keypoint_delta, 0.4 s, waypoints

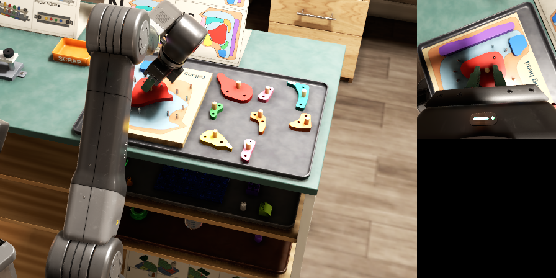R -127 1108 1373, -44 86 26, 51 0 86, 29. Base. Camera 1168, 2 69 72, 100 -2 0

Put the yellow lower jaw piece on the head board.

R595488377520501552551501524 B500500500
